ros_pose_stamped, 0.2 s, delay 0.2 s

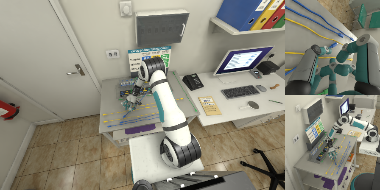R 479 214 896, -49 51 -71, 54 81 22, 27, tips 0 -17 146, 26 -8 108, 16 21 108, -12 17 147, 20 7 93. Base. Camera 15 173 1732, 58 -12 -81, -20 -98 0
pose: {position: {x: 0.4793, y: 0.2138, z: 0.8965}, orientation: {x: -0.227, y: -0.895, z: -0.203, w: 0.325}}
gripper: {position: 0.0268}
thumb: {thumb_x: 0.0000, thumb_y: -0.0172, thumb_z: 0.1457}
index: {index_x: 0.0259, index_y: -0.0084, index_z: 0.1084}
middle: {middle_x: 0.0160, middle_y: 0.0215, middle_z: 0.1078}
ring: {ring_x: -0.0117, ring_y: 0.0165, ring_z: 0.1468}
little: {little_x: 0.0203, little_y: 0.0068, little_z: 0.0929}
base: {forward: 0.0000, left: 0.0000, turn_left: 0.000}

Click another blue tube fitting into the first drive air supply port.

pose: {position: {x: 0.4666, y: 0.2274, z: 0.8825}, orientation: {x: -0.231, y: -0.894, z: -0.204, w: 0.325}}
gripper: {position: 0.0270}
thumb: {thumb_x: 0.0000, thumb_y: -0.0167, thumb_z: 0.1455}
index: {index_x: 0.0260, index_y: -0.0082, index_z: 0.1085}
middle: {middle_x: 0.0161, middle_y: 0.0215, middle_z: 0.1077}
ring: {ring_x: -0.0119, ring_y: 0.0172, ring_z: 0.1467}
little: {little_x: 0.0199, little_y: 0.0065, little_z: 0.0937}
